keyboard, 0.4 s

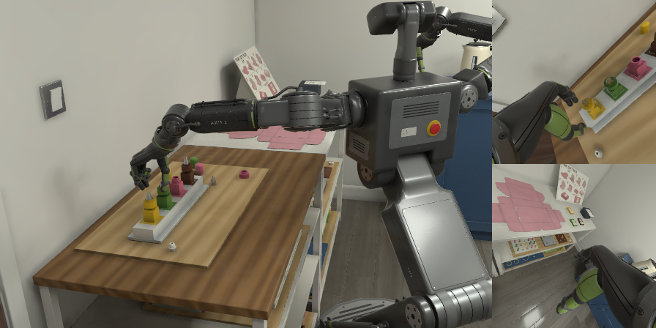R 613 394 1926, 0 100 0, -34 0 94, 96, tips 15 -12 123, 21 106 124, 4 106 125, -13 107 122, -28 104 102. L -261 542 1244, 0 100 0, 90 0 -44, 45, tips 16 -17 124, 23 -77 125, 6 -77 125, -9 -40 64, -21 -39 58. Base. Camera 707, -1 36 93, 100 3 0

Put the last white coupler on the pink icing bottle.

L> d37 f50 s54 e34 ring 0 0 1
